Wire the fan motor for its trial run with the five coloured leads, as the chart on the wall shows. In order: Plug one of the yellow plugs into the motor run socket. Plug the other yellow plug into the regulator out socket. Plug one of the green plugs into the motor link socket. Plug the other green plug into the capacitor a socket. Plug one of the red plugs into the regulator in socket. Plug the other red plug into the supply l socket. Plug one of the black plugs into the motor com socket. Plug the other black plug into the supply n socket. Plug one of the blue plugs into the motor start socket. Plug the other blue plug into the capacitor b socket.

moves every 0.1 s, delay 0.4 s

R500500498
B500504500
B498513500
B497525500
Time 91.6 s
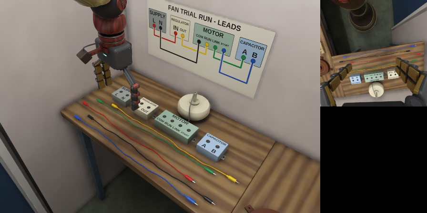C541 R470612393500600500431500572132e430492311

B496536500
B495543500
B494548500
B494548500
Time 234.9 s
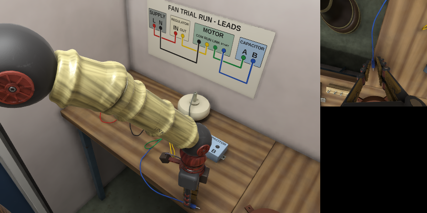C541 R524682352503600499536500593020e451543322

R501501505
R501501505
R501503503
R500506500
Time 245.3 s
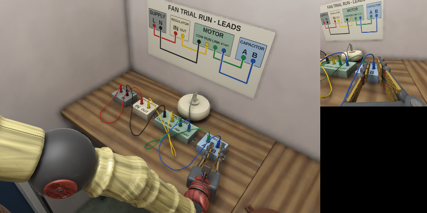C541 R549666389542511590591498458028e458576311

R493451491486499507540
R493458493488500506540
R495470495492500504540
R497482497495499502540
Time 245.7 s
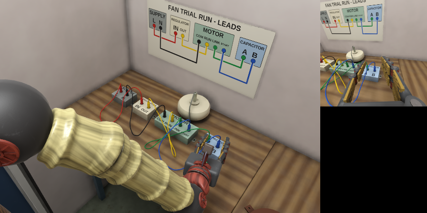C541 R544646383540532586591498458062e447548307

R499493498497499501540
R499498499499500501534
R498500500
hold
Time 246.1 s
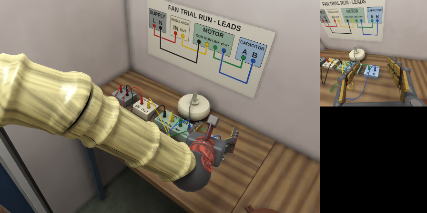C541 R542633381538545581591498458098e441533306

hold
hold
hold
hold
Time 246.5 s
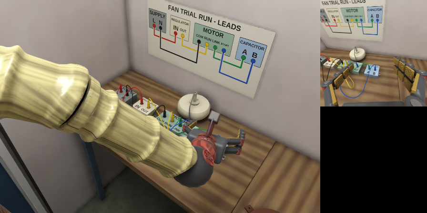C541 R542632381538546580591499458131e440532306

hold
hold
hold
hold
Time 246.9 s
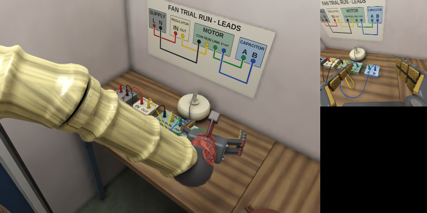C541 R542632381538546580591499458131e441532306

hold
hold
hold
hold
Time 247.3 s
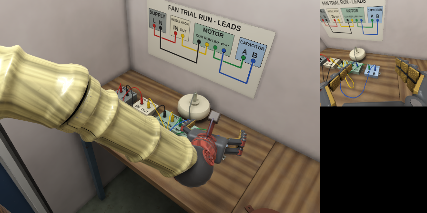C541 R542632381538546580591499458131e441532306

done
